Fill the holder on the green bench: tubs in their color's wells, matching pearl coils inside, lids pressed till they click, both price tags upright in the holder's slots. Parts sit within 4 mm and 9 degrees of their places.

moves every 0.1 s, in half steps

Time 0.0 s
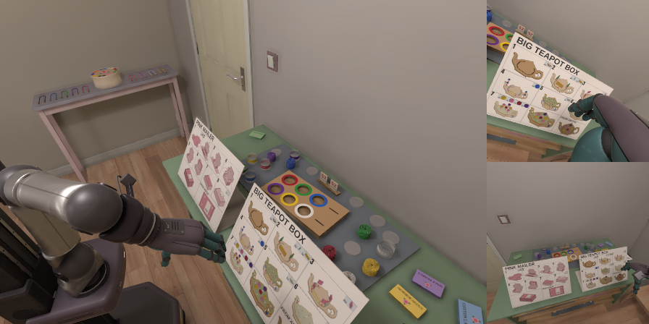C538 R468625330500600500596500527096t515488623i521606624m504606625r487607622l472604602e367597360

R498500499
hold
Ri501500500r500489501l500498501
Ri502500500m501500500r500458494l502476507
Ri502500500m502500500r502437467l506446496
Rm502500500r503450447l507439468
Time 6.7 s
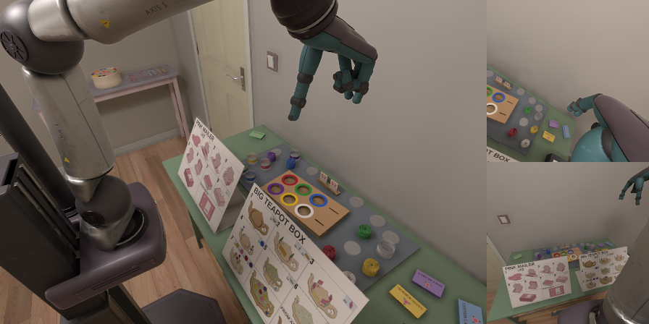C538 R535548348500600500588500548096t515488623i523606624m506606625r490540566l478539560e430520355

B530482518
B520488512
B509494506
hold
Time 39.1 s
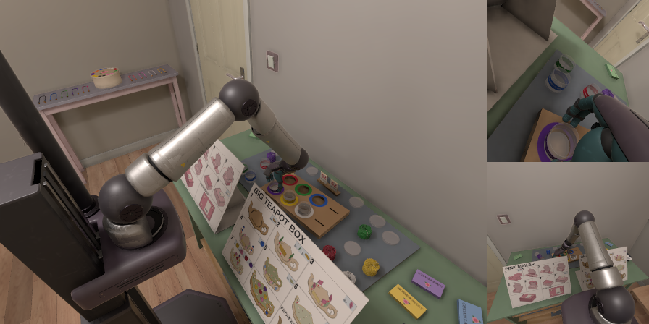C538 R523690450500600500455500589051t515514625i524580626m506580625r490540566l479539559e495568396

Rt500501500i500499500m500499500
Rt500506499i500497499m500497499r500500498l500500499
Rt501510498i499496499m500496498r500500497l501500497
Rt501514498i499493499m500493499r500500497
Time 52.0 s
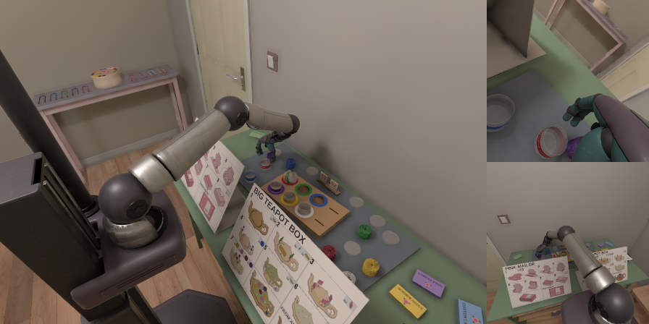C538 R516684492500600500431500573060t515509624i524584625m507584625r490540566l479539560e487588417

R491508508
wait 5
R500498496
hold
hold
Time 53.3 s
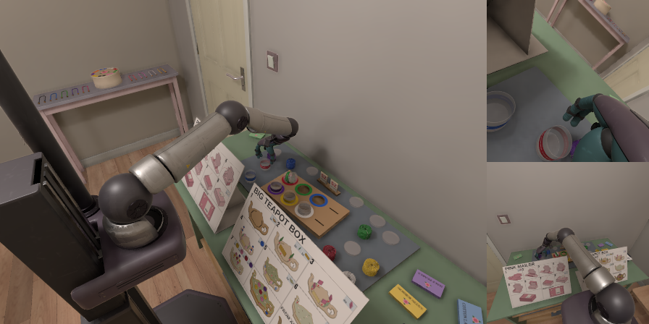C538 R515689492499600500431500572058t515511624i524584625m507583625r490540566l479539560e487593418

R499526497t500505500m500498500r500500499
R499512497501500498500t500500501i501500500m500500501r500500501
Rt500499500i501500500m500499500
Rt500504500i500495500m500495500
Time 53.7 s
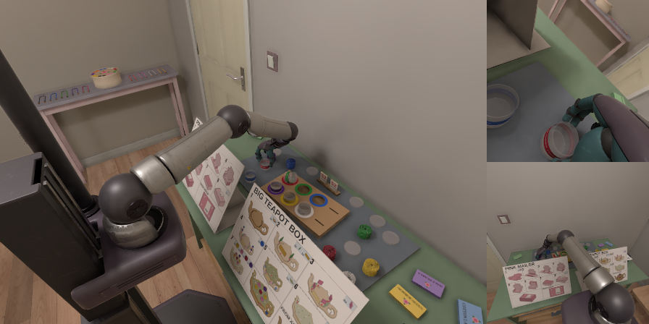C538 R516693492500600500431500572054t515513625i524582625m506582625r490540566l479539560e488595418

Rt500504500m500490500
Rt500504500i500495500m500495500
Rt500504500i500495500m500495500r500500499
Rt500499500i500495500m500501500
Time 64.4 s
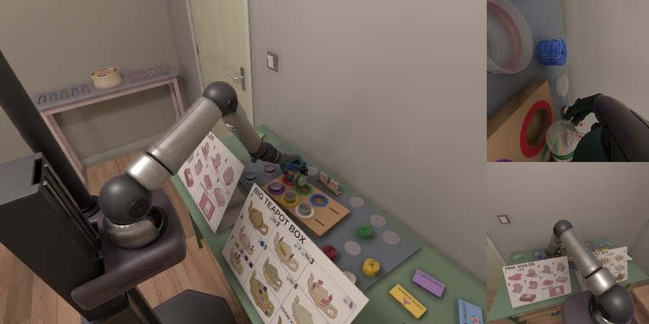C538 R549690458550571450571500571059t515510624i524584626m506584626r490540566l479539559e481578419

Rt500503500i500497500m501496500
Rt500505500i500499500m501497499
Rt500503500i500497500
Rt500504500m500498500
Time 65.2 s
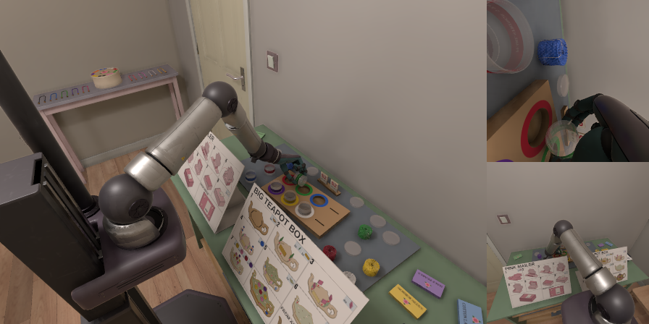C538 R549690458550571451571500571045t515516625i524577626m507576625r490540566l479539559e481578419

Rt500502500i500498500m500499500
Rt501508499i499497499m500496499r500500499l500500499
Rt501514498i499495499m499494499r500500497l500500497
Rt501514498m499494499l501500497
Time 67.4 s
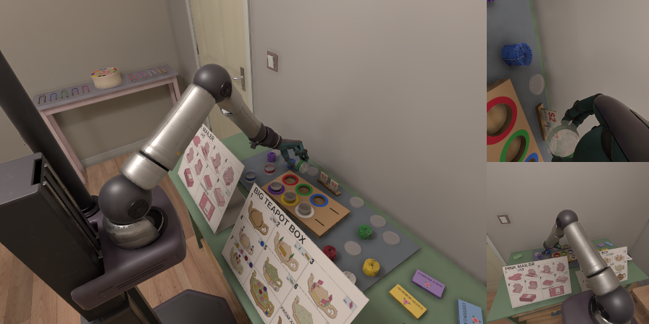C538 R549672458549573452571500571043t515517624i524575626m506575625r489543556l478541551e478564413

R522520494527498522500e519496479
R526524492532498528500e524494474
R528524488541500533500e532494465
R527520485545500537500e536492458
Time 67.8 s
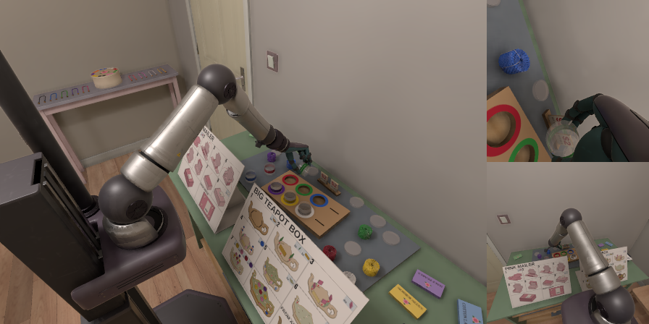C538 R553676458538586465570498571043t515517624i524575626m506575625r489543556l478541551e482563409

R524514482550500542500e536492454
R519506479551500548500e536492449
R513496473551500548500e535492446
R507486472551500548500e533492447
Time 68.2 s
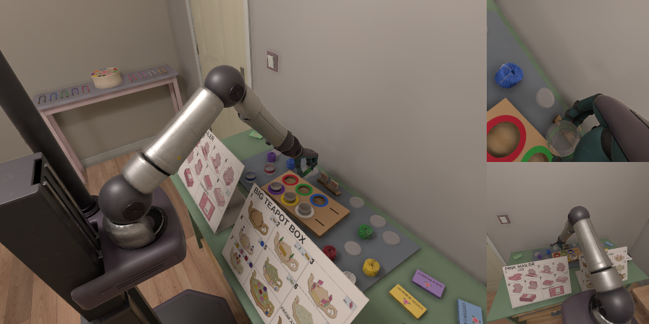C538 R555679456515598491571496570043t515517624i524575626m506575625r489543556l478541551e488561401

R501478466548502546500e530492448
R495474465544502544500e527494453
R492472466539500541500
R493470468533500535500
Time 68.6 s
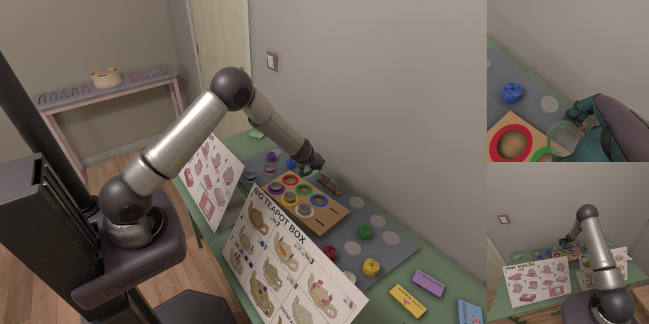C538 R555675452491598517573495568043t515517624i524575626m506575625r489543556l478541551e492560392

R493472473524500527500
R495478481517500519500e506498485
R495488488
hold
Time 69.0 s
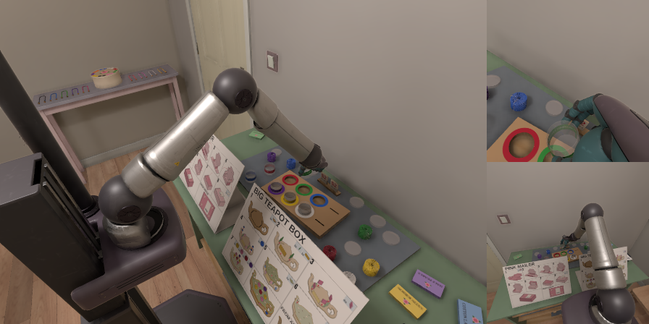C538 R553672450479594528573497568043t515517624i524575626m506575625r489543556l478541551e494559388

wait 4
R498498499
hold
hold
R502514492508498509500
R503532486519496520500
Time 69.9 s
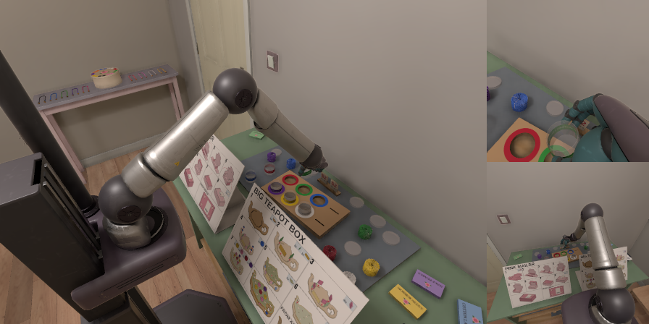C538 R553672450477593529573497568043t515517624i524575626m506575625r489543556l478541551e494560388

R507552479526496531500
R509562480530496536500
R507564483532494537500
R504564489530494536500
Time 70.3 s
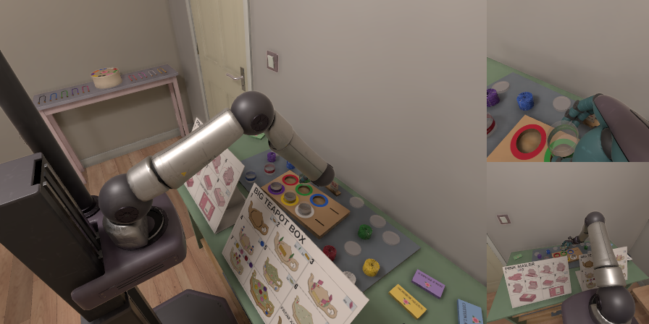C538 R554681447460582542572499570043t515517624i524575626m506575625r489543556l478541551e504573383

R502556492523496525500
R500544496
R498526499
R498512499
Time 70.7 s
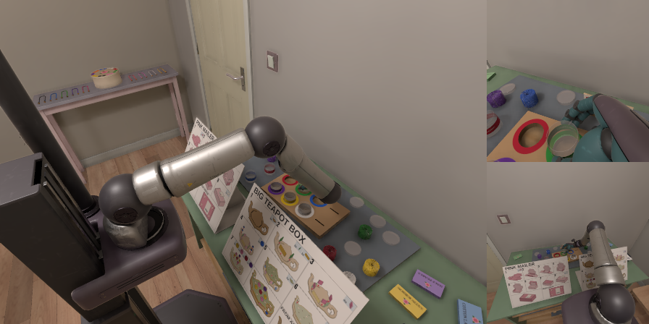C538 R554688447451572548570500571043t515517624i524575626m506575625r489543556l478541551e509585380

hold
hold
hold
R498502499
R498504499
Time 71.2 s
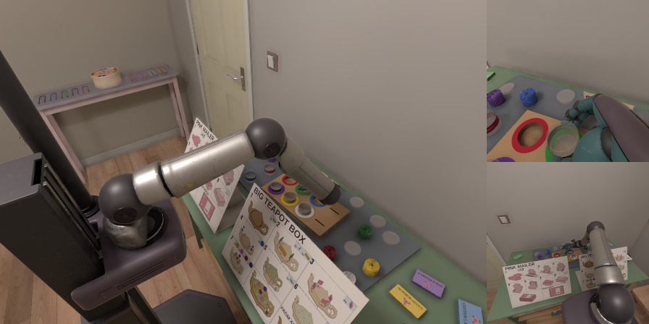C538 R554689447451572549571500571043t515517624i524575626m506575625r489543556l478541551e509586380

R498506499
R498506499
R498510499
R500512500
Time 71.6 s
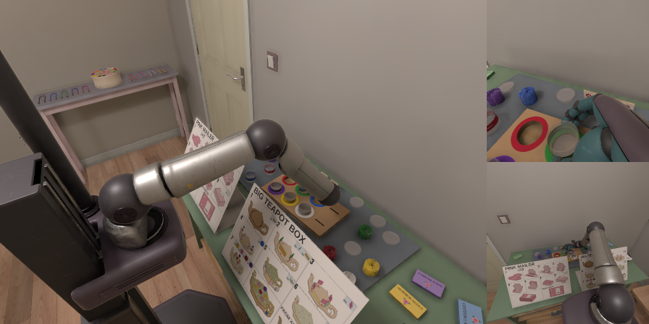C538 R554691447451572549571500571043t515517624i524575626m506575625r489543556l478541551e509587380

R501514498
R499512497
R498510496
hold
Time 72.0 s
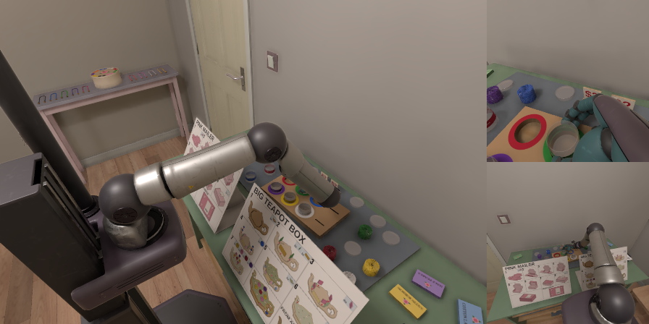C538 R554693447451572549571500571043t515517624i524575626m506575625r489543556l478541551e510589380

hold
R498502499
R498502499499500502500
hold
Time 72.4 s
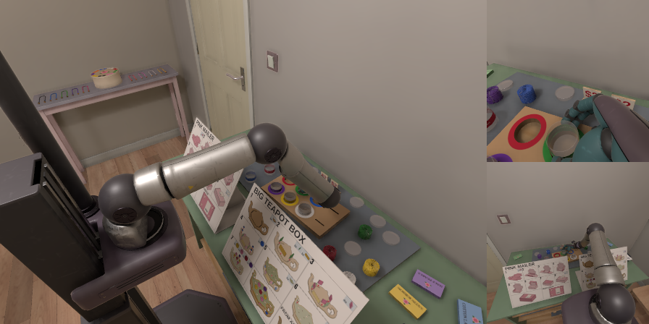C538 R554693447451572549571500571043t515517624i524575626m507575625r489543556l478541551e510589380

hold
hold
Rt501507499i499497499m500497499
R497500498t500501500i500500501m500499500
Rt500498500i500502500m500502500
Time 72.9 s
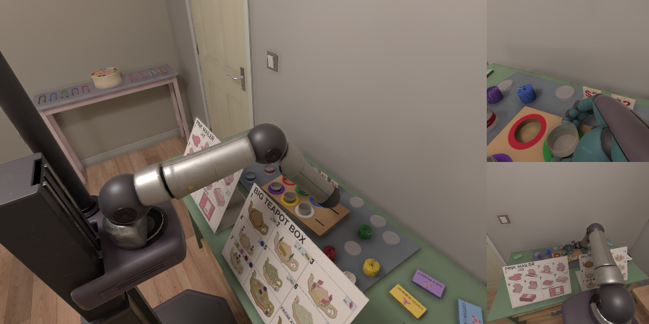C538 R554693447451572549571500571045t515516625i524575626m507575625r489543556l478541551e510590380

Rt500496500i500504500m500504500
Rt500493499i500509499m500509500r500499502l500499501
Rt500494500i500507500m499510501r501497503l501498505
Rt500497500m499509501r500499505l500499504
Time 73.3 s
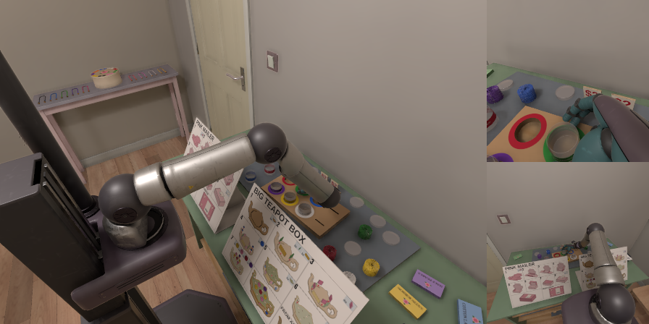C538 R554693447451572549571500571059t515509624i524583626m507583625r490541558l478540554e510589380

Rm499507501r500499503l500499503
R498490499t500501500m499505501r500501504l501499504
R498470499r500501504l501499504
R495452504499494497500m499503501r500501503e488464509
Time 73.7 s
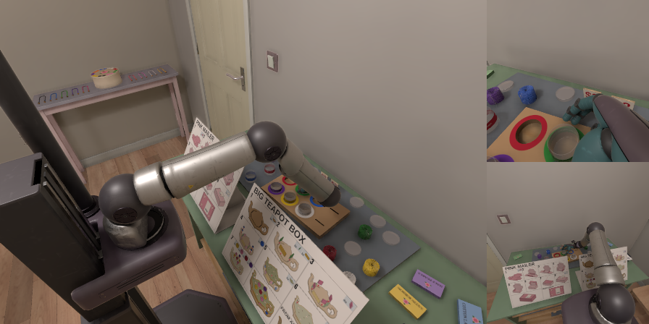C538 R554691447451572549571500571061t515510624i524584626m506588626r490542563l479539558e510588380

R486438513501486491500m500497500r500500502e484456516
R477442524501476487500l500500501
R467454534501466482500m501496499r500499501
R463472541501460478500r500499501
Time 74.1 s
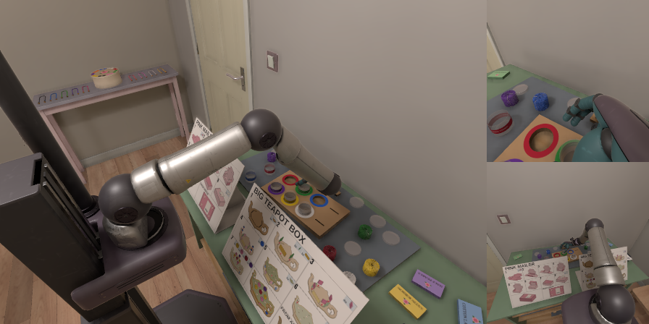C538 R550682451450576542560495580059t515510624i524584626m506585625r490541565l478539559e507581383

R462482543500458477500m500499500
R461488540501458475500r500499501
R462490538500458477500
R463492536502458476500
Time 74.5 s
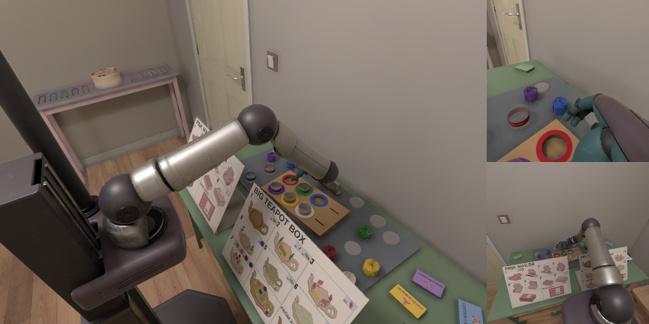C538 R545681457453583530538489592059t515510624i524584626m506584625r490540566l478539560e505581388

R464494535501458478500
R466496536502458476500
R467496534500460477500
R467496534501460475500
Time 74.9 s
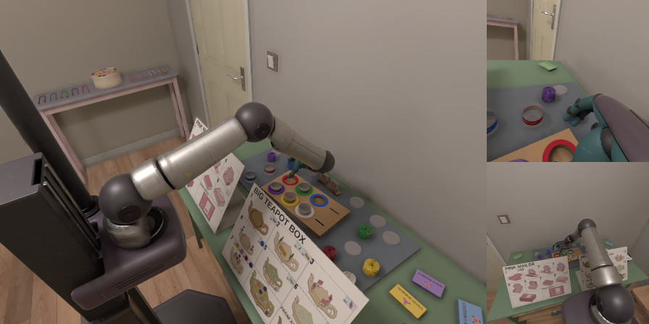C538 R539680463458589520514485598059t515510624i524584626m506584625r490540566l478539560e503582392

R465496533500458477500
R465496533501458475500
R466498531500458477500
R465498533501458475500e477506540
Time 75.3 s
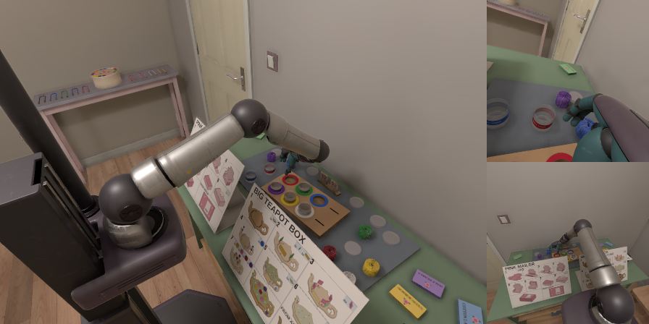C538 R534680468468594511488485598059t515510624i524584626m506584625r490540566l478539560e500582398

R465498533501458478500e474508541
R465498533501458478500
R462500534501458478500
R462500534501458475500
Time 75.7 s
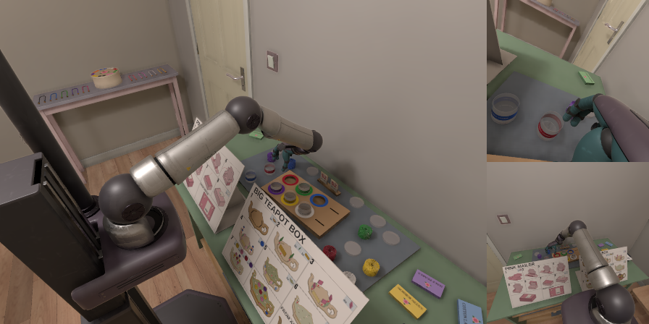C538 R529681474478598504464488592059t515510624i524584626m506584625r490540566l478539560e496583404

R460502534501458475500
R459504536501458475500
R458508538500460477500
R459514536500462479500
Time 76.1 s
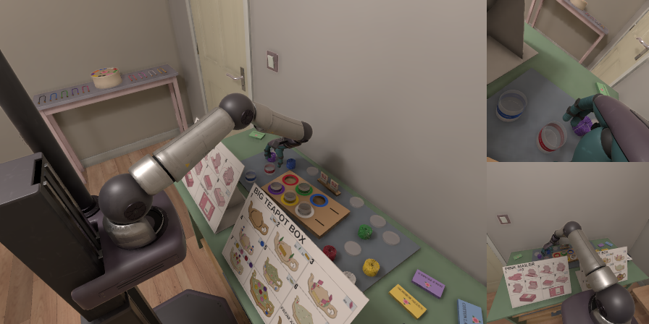C538 R523682480492600501442495581059t515510624i524584626m506584625r490540566l478539560e492583410

R464522530499466481500
R475522520501474487500
R487514511501486491500
hold
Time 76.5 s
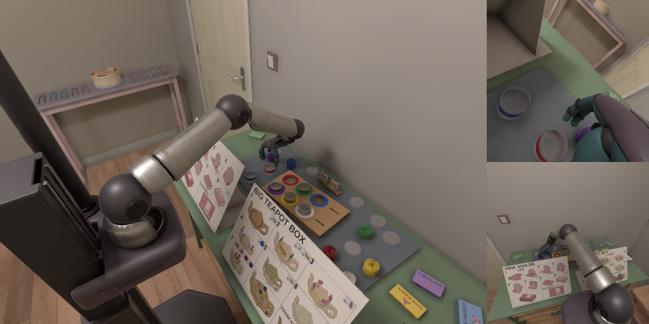C538 R520685484499600500431500572059t515510624i524584626m506584625r490540566l478539560e489586415

hold
R498498496
hold
hold
R500514496
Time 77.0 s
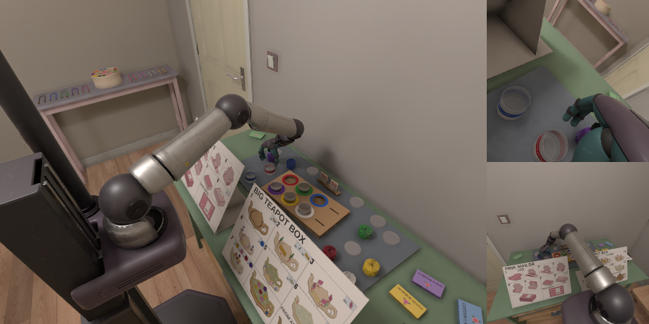C538 R519685484500600500431500572059t515510624i524584626m506584625r490540566l478539560e488586415

R503532495
R503544495t501505500i499498500m500498500r500500499l501500499
R502540497t500503500i500497500m500497500r500501500l501500500
R499526497t501505500i500498500
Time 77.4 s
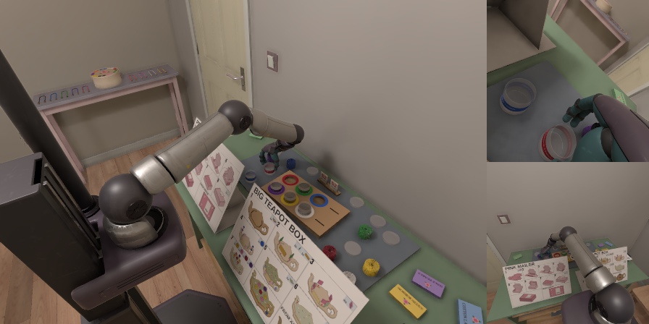C538 R520692484499600500431500572054t515513624i524582626m506582625r490540566l479539559e489590415

R499512497t500499500i500501500m500499500r500500501
Rt500499500i500500499
Rt500504500i500495500m500495500
Ri500490500
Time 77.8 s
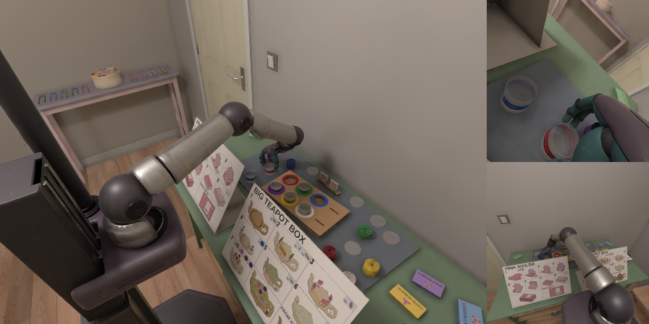C538 R520693484500600500431500572049t515515624i524579625m506579625r490540567l479539560e490592415

Ri500495500m500495500
Rt500504500m500495500
Rt500500499i500499500m500499500
Rt500505499i500496499m500498499r500500499l500500499
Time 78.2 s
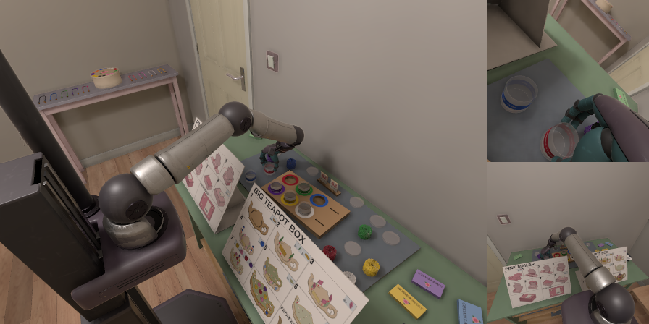C538 R520693484500600500431500572045t515516624i524576625m506576626r490540566l479539560e490592415

Rt501510499i499493499m500496499r500500497l500500498
Rt501513499i499493499m500495499l501500497
R499496497m500495499r500500497
R500480496t501513498i499492499m500494498r500500497l501501497
